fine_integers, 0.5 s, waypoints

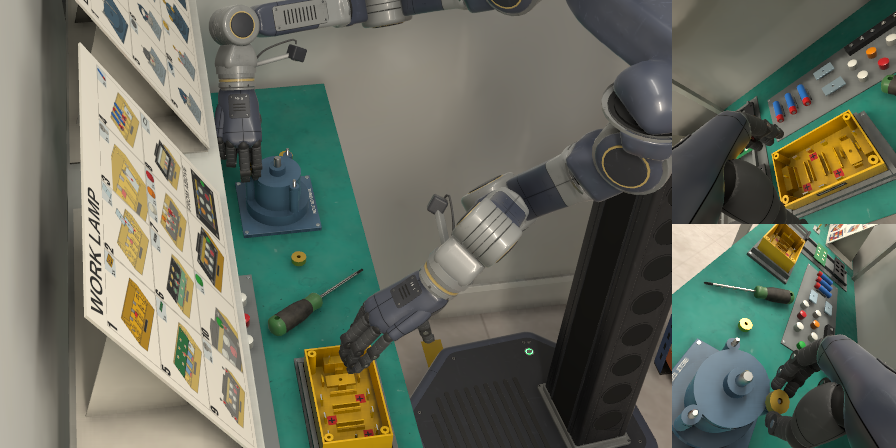R 521 -220 882, 0 0 -100, 17 99 0, 21, tips 15 28 124, 24 64 125, 6 64 125, -10 41 66, -21 39 59. L 426 247 939, 0 0 -100, -100 0 0, 96, tips 15 12 123, 21 -106 124, 4 -106 125, -13 -107 122, -28 -104 102. Base. Camera 794 1168 2146, -21 -68 -70, -96 27 3
52070,-22001,88226,2638,31303,-16,2056,1473,2842,12442,2361,6373,12524,603,6424,12491,-974,4070,6552,-2134,3888,5920,42587,24687,93905,22201,-22202,11,9600,1506,1202,12308,2110,-10567,12423,401,-10621,12530,-1253,-10688,12155,-2814,-10438,10222,0,0,0

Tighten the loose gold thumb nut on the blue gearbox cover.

52018,-21937,88227,17015,26463,-106,0,1961,6575,10795,2074,4511,11768,504,4838,11654,-970,4071,6046,-2061,3979,5510,42553,24741,93901,22213,-22214,-39,9600,1506,1202,12308,2110,-10567,12423,401,-10621,12530,-1253,-10688,12155,-2814,-10438,10222,-6,14,3
